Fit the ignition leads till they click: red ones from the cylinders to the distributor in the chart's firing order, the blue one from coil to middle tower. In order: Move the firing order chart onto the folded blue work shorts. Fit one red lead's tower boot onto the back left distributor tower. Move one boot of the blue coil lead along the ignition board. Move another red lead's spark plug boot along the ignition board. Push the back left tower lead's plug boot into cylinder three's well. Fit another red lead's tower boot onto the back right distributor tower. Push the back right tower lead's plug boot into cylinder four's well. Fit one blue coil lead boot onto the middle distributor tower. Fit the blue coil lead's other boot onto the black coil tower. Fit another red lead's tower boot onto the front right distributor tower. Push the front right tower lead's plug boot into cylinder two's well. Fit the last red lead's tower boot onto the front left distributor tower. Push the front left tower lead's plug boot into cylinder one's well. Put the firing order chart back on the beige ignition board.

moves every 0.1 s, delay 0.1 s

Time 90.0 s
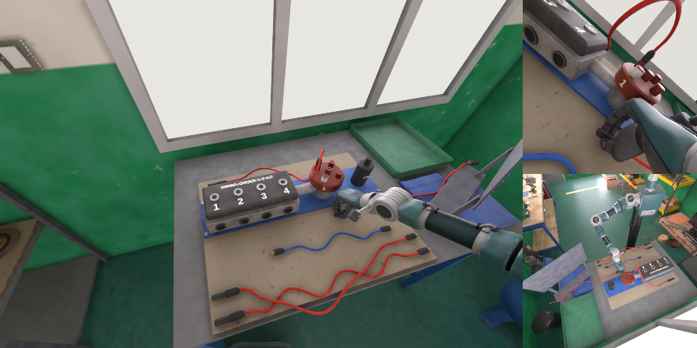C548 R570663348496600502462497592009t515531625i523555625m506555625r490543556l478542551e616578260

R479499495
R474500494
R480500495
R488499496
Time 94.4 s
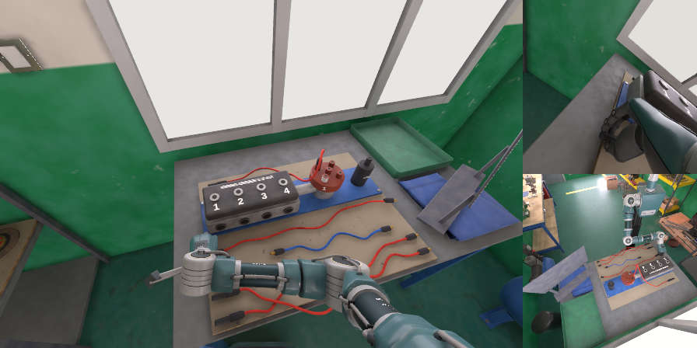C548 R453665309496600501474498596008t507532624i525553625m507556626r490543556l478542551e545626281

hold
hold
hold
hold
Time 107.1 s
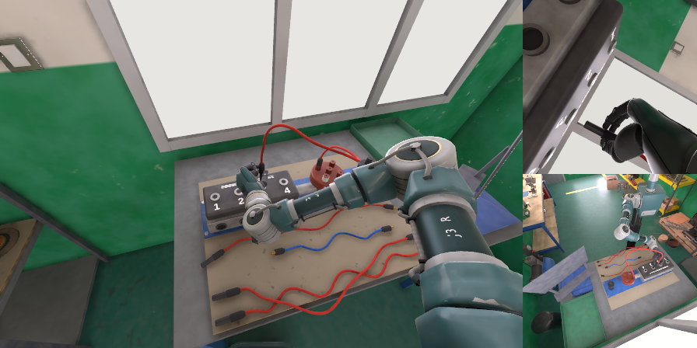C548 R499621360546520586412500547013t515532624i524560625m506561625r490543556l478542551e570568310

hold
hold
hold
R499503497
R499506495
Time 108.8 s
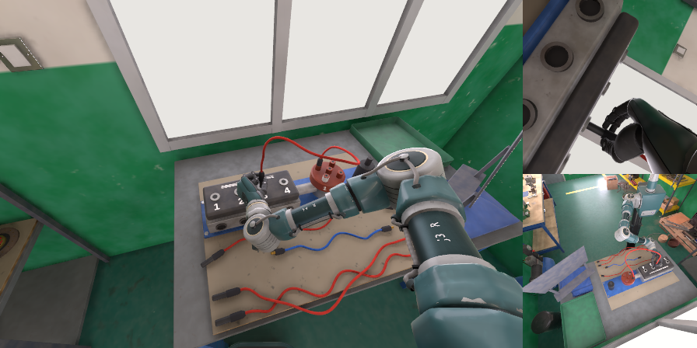C548 R499629359546520586412500547013t515532624i524560625m506561625r490543556l478542551e568574310

R499500499
Rt500517494i498490497m500492497
hold
hold
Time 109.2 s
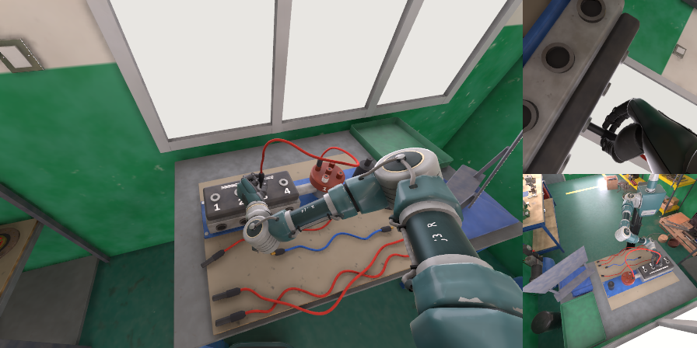C548 R499630358546519587412500547013t515532624i524560625m506561626r490543556l478542551e568574310

hold
R499503499
R499507499t499512497i498493498m500494498
R499509499t499508498i499494498m500496499
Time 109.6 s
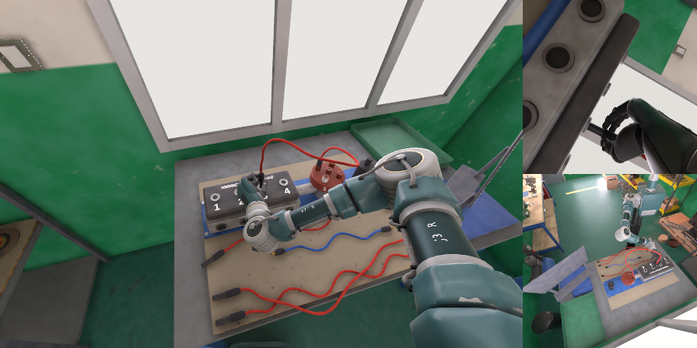C548 R499630359546520587412500547013t515532624i524560625m506561626r490543556l478542551e567574310

R499508499t499506498i499495498m500497499
R500506499i500496499
R500504499t501505499m500498499r500499501l501500501
Ri500498500r500499502
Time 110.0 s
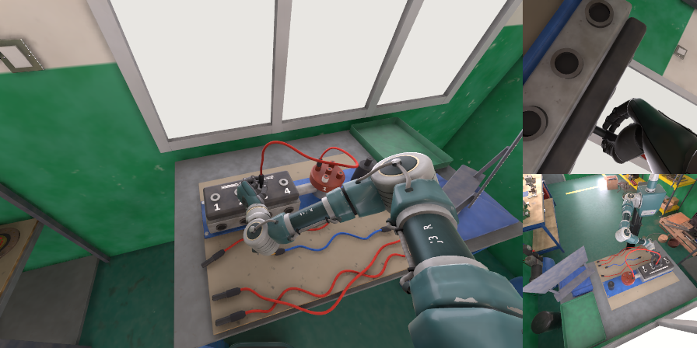C548 R499633359546519587412500547014t512531624i524559625m506561626r490543556l478542551e567576310

Rt504504500r500499502l501499502
Rt504503500i499499500r500499502l500499502
Rr500499503l500499502
R500503499t504509497i499497498m500495498l500499502
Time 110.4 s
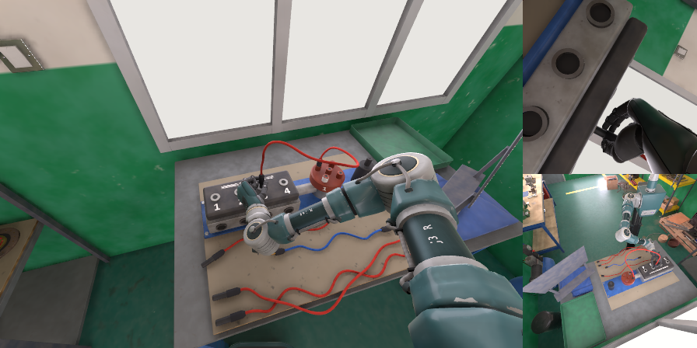C548 R499633359546519587412500547015t513531624i523559626m506561626r490542558l478541553e567576310

R500507499t505520494i499492497m499491496
R500512498t506529488i498487494m499486493r500501499l501501499
R500514498t506529488i498486495m499485493r500501498
R500516499t507529488i498486495m499484493r500501497l501501498
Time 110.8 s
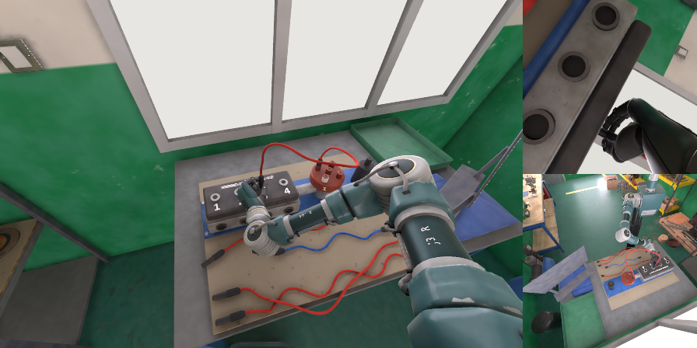C548 R499635359546519587412499547012t512533623i523558625m506561626r490542560l479541554e566578310

R501519499l500501498e496506500
R501518499498500499500r500501498e496506500
Rt507530488m500485492
hold
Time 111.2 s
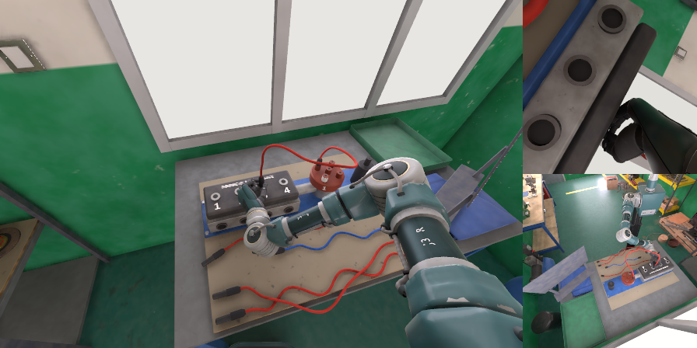C547 R499637360546517587412498547011t511532624i522556624m505560626r490543557l478542552e565579311

hold
R501511499
R501505499
R501500499
R501497499
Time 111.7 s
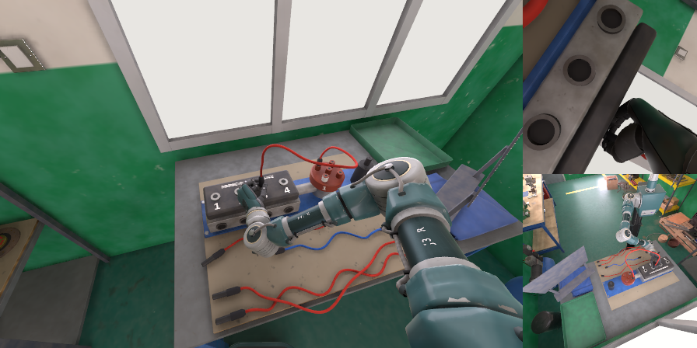C548 R499636360546518587412499547011t512532624i522557625m505560626r490543557l478542551e565579311

R500499499
R500501499
R500502499
hold
hold
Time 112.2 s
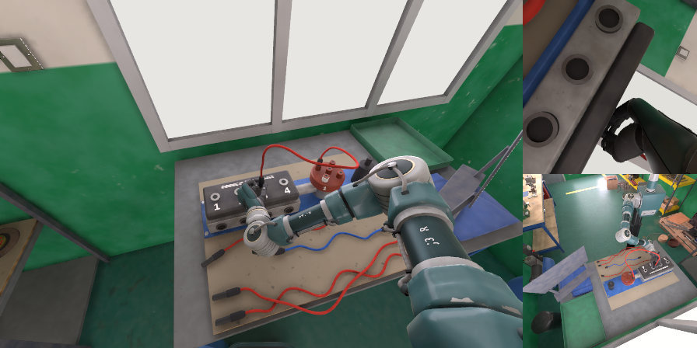C548 R499636359546520587412500547011t513532624i523557625m506560626r490543557l478542551e566578310

Rt502516495i499493497m500492496
Rt501500500i500499500m500499500
Rt500499500i500501500m500501500
Rt500499500i500502500m500502500
Rt500499500i500503500m500502500
Rt500498500i500504501m500503500
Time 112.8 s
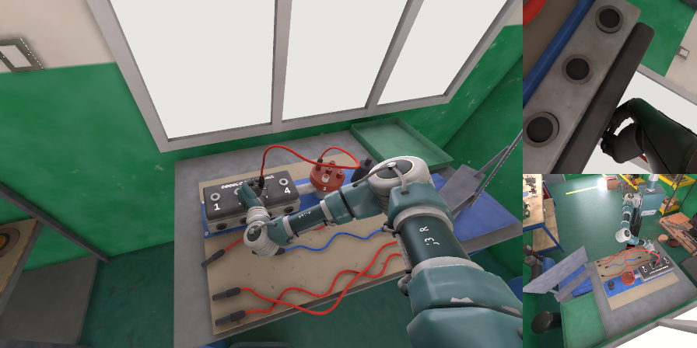C548 R499636359546520587412500547016t513529624i523558625m506562626r490543557l478542551e566578310

Rt501497500i501508501m500504500r500499502l500499501
Rt502498500i501509501r500498506l500498505
Rt502500500i502509501r500499504l500499503
Ri502507501
R499498498i501503500r500500502l501498503
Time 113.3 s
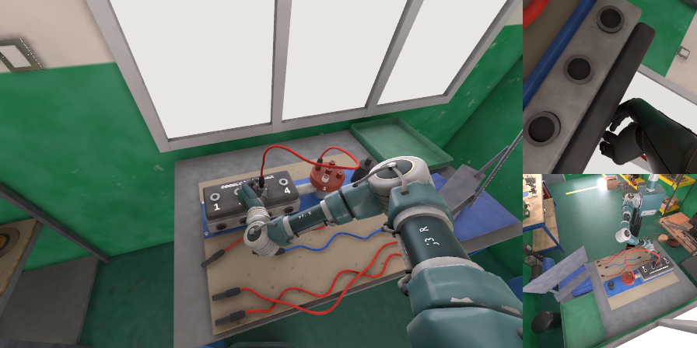C548 R499637359546520586412500547025t514527624i523567626m506566626r490541561l478540555e566578309

R499494498i500498500l501498503
R499491499l501499503
R499491500i499497500r500500502
R499493499l500500501
